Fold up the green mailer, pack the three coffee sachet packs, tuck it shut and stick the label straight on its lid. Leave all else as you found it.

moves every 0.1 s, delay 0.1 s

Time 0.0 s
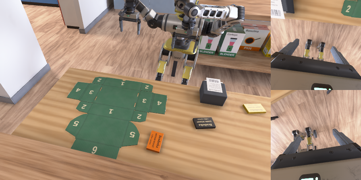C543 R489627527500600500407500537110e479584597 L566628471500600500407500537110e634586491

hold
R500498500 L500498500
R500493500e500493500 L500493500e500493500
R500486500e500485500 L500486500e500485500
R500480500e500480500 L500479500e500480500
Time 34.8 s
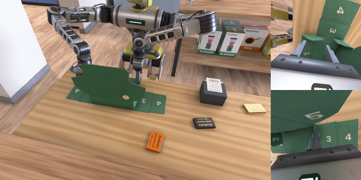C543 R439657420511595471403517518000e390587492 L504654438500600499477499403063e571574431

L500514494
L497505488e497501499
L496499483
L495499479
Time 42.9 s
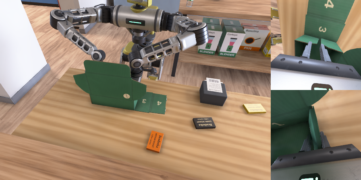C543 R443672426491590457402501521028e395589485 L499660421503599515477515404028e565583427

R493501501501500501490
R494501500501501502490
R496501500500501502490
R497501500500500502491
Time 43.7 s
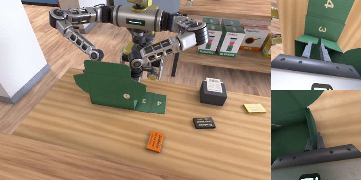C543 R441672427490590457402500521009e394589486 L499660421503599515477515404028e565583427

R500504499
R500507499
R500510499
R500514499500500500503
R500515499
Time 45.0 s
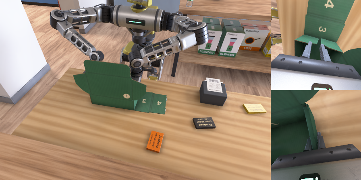C543 R441675427492591459402500521012e394590485 L499660421503599514477515404028e564583427

R498510496
R498504496497501502496 L502508501501500500506
R498503495 L506497502
R499503496 L512485503500501499484e512487505
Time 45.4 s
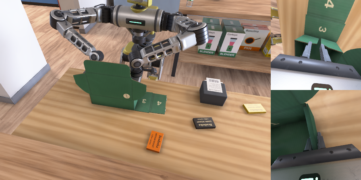C543 R441674427491591459402500522010e394590486 L500659421503599515478515404032e566583427

L520482500498507501500
L528484495497513502473
L533488492498516502500
L533491491498517502500
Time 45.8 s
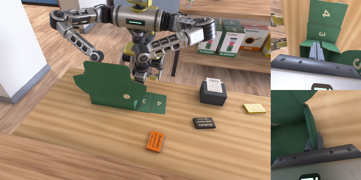C543 R441674427491591459402500522010e394590486 L512652420503599512462512408000e578579431

L533497490497517501500
L533503489497516501500
L532510488497516501500e527506512
L530515487497517502500e525508512
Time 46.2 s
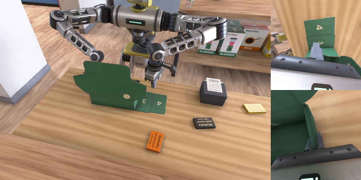C543 R441674427491591459402500522010e394590486 L526652415503600506440507421000e591581436

L529517487497517502500
L529518487497516502500
L529518487497516501500
L526517488498519501500
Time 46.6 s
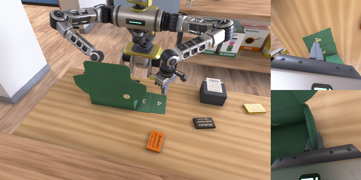C543 R441674427491591459402500522010e394590486 L538659410501600502424502436000e601587441

L516511493499532501500
L505504497499545501500e504502503
L500500499499551500500e501498501
L499503499500549499500
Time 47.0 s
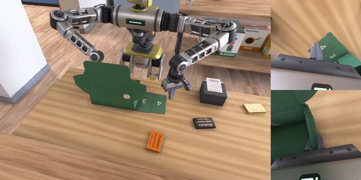C543 R441674427491591459402500522010e394590486 L543662408499600500401499484000e604589443

L499521498500531499500
L499537496500511500500
L498536498
L496525500
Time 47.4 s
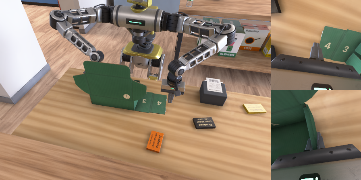C543 R441674427491591459402500522010e394590486 L543674407500600500402500522000e601593440

L493512501
L490502502
L491494501
L492485501e497491499
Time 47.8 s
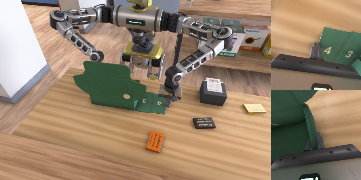C543 R441674427490591459402499522010e394590486 L541676407501600500402501521000e599594439

R500504498498500500500 L488471502
L483462504
L479467505
L479476505
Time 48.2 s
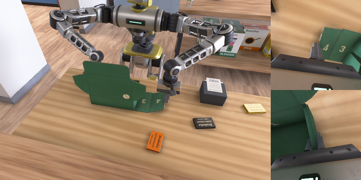C543 R441674427490591459402500522010e394590486 L535663408501600499402501521000e597588438

L480480505
R501504498 L484484504
L507498499
L530514493
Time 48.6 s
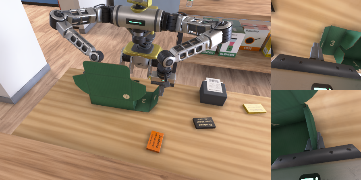C543 R441674427491591459402500522010e394590486 L531657409500600500402500522000e596586438

L535527492e521511513
L526534494
L513533496
L505529499
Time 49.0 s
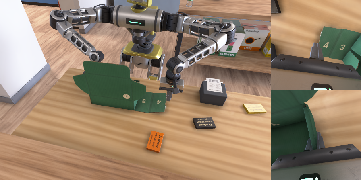C543 R441674427491591459402500522010e394590486 L543670407500600500402500521000e602591441

L500518499
L499509499
L500503500
L500501500
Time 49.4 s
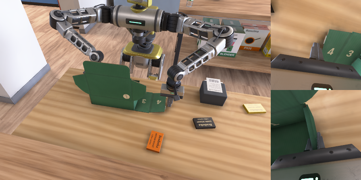C543 R441674427491591459402500522010e394590486 L543676407500600500402500522000e601593440

hold
hold
hold
L493499502
L486495504
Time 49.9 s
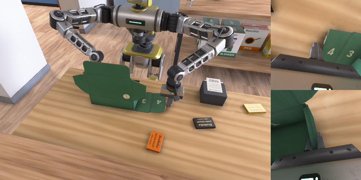C543 R441674427491591459402500522010e394590486 L543676407500600500402500521000e600593440

L485481503
L485466502
L479461504e491481497
L472463505
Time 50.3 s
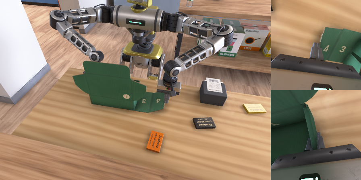C543 R441674427490591459402500522010e394590486 L535663409500600500402500521000e597588438

L466468506
L463472507
L461475508
L460478508499500501518
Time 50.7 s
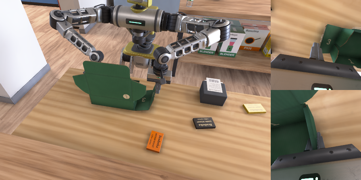C543 R441674427491591459402500522010e394590486 L519650412500600500402500521000e586581434

L461484507493500502500e474485493
L464490507485500503534e477484496
L466498507482500504500e478487497
L469505506482500505524
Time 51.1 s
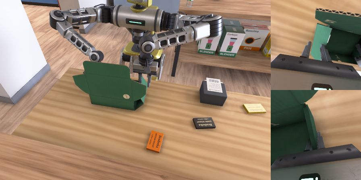C543 R441674427491591459402500521010e394590486 L503645416496598481402500521042e575575431

L481512503482500504500
L492517501483500503519
L497521501489500503500
L498522501495500501500
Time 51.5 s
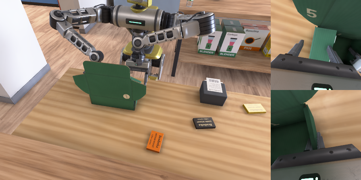C543 R441674427491591459402500521010e394590486 L498650417491591459402500521085e569575430

L500515500
hold
hold
hold
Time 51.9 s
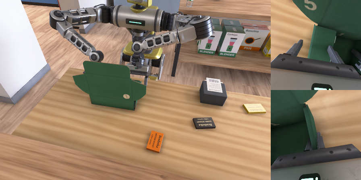C543 R441674427491591459402500521010e394590486 L497655417491590457402500521085e568577429

hold
L498508499500500500503
L496515498500500500484
L494518497
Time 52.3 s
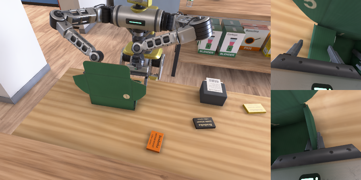C543 R441674427491591459402500521010e394590486 L497658417490590457402500521088e566579428

L493517496500500500462
L495518496
L498518495500500500495
L500517495e494507498
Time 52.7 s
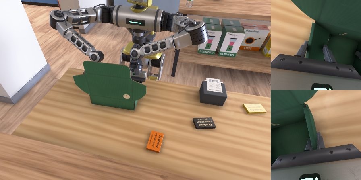C543 R441674427491591459402500521010e394590486 L494665416490590457402499521046e563583427

L500518496500500500496
L501517498
L501516499500500499495
L502510499
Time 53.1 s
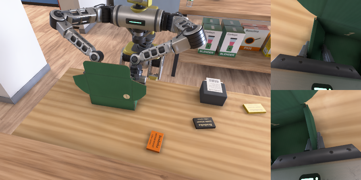C543 R441674427491591459402500521010e394590486 L495672415491590457402500521038e561586426

L502506499501500500486
L504502499
L504501499500500500490
L506500499500500499490
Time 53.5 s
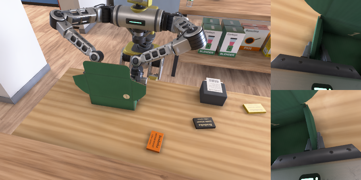C543 R441674427491591459402500522010e394590486 L496673414490590457402499521026e563587426

L507500499500500499490
L505501499500500498490
L503501499500500498490
L502501499500500498491
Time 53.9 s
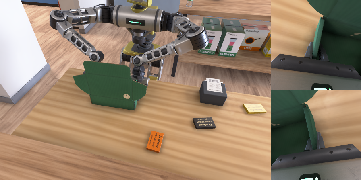C543 R441674427491591459402500521010e394590486 L498672414489590457402498521015e565587426

L501502499500500498492
L501502499500500498493
L499502500500500499494
L498501500500500500495
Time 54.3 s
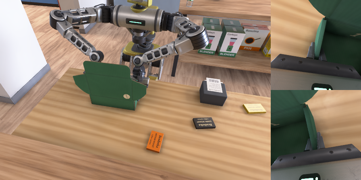C543 R441674427491591459402500521010e394590486 L498672414491590457402500520009e565587426

L498501500500500500495
L498502500500500500497
L498504500
L498506500
L498510500501501501507
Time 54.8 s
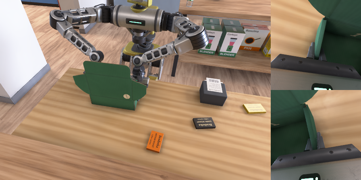C543 R441674427491591459402500521010e394590486 L498672414491590457402500520009e564587426

L498514500501501501510
L498512500500500500500
L500511499
L500514499
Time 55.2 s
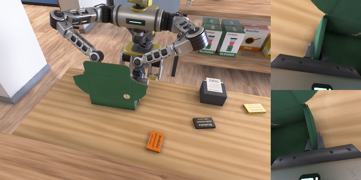C543 R441674427491591459402500521010e394590486 L498674414490590458402499521019e564588426

L500517499
L500518499498500499493
L500519498498499499500
L500519498
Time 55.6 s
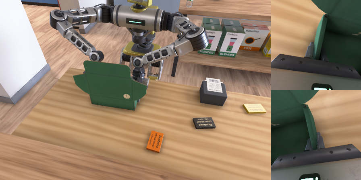C543 R441674427491591459402500521010e394590485 L498675414490591459402499521013e565588426

L500519498
hold
hold
R499501498498500500505 L500508498
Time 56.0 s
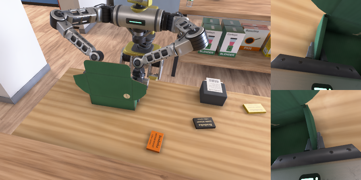C543 R441674427491591459402500521010e394590485 L498675415490591460402499521013e565588426

R499497497498499500518 L500497497496500500514
R499492497 L499491497496500500500
R499489498499500501500 L499488498
R500491499 L499491500
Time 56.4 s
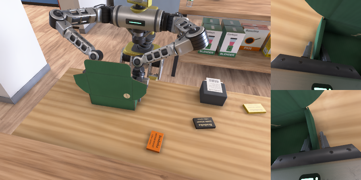C543 R440671426491590458402500521028e394588487 L498672414491591459402500521027e565587426

hold
hold
hold
hold
hold
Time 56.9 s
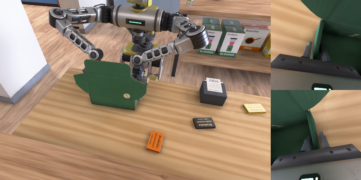C543 R441671426490590457402499521028e394588487 L498671414491590457402500521027e565586426

R500480500 L500480500
R500460500500500499495 L500458499e509473508
R500456500501499493500 L502449500e513469511
R498463500503499486494 L507453499e518474512
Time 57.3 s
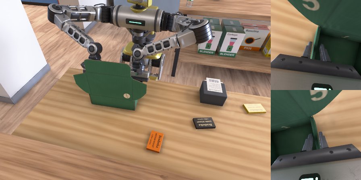C543 R441655426497591459402506520016e391582492 L499653414491590457402500521027e569577429

R490469500503499483500 L522468496501499500500
R482475502503498483495 L539484494502498500508
R474484504504498483500 L549496493504497500500
R468493505504498482497 L551502493505496499514
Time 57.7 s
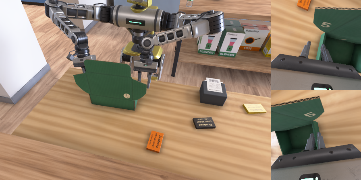C543 R431646427522590463407531519007e383583506 L516647411492592461402499518047e587575436

R465497504504498482500 L550504493505496499500
R465498500504498483493 L550505493505496499515
R471498489504498483500 L551505492505496499500
R478499477503498483500 L551505491505496499515
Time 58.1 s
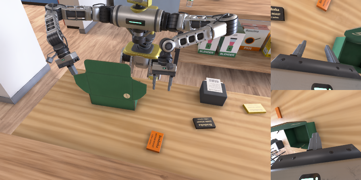C543 R417644425547583469418554519000e379591514 L538649408495594468401499512077e606582447

R485500470503498483500e510510469 L549506489505496499500
R490500467504498483500e515513463 L547508485505496499515
R501499468503499483500e517527463 L543512478505496499500e509509511
R512500474503499484500e517534469 L539516472505496499514e505510504
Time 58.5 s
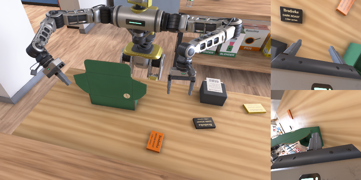C543 R415644413566571474432571519000e384599499 L556652401497597474400499507094e616590457

R523503486502500490500e511524484 L536518470505496499500e501513499
R530501496501500496500 L535518469504496499500e496506493
R520499501 L534517468504496499500
R506500501 L533517469504497500500
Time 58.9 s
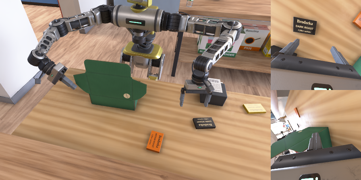C543 R425644409572565476439576521000e387605494 L572660387499598481400499501108e615592454

R500501500 L528516474504497500500
L522512479503497499500
L514507487
L507503494
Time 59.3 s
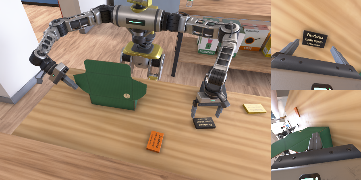C543 R425645409572565476439576521000e387605495 L582666378500599486400500497108e611593449

hold
hold
hold
L500516499500499500500
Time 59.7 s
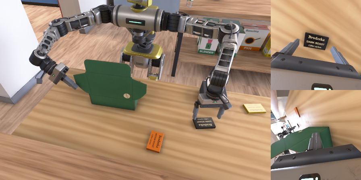C543 R425644409572565476439576521000e387605495 L582666377500599486400500497108e611593449

L501530498500498500500
L501527499
L500515500
hold
